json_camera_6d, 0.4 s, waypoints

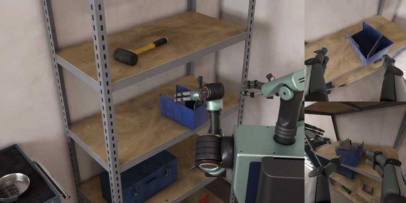R 454 -61 1906, -92 -5 40, 37 -49 79, 52, tips 0 -35 145, 12 34 147, -12 34 146. L 180 -16 1828, -31 11 94, 95 3 31, 126, tips 0 76 145, 12 -75 147, -12 -74 146. Camera 1153, -3 -86 -52
{"right": {"position": [0.454, -0.061, 1.906], "rotation": [-0.158, -0.872, -0.463, 0.371, -0.487, 0.791], "gripper": 0.052, "thumb": [0.000, -0.035, 0.145], "index": [0.012, 0.034, 0.147], "middle": [-0.012, 0.034, 0.146]}, "left": {"position": [0.180, -0.016, 1.828], "rotation": [-0.010, -0.993, 0.118, 0.950, 0.028, 0.311], "gripper": 0.126, "thumb": [0.000, 0.076, 0.145], "index": [0.012, -0.075, 0.147], "middle": [-0.012, -0.074, 0.146]}}

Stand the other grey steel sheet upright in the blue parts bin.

{"done": true}
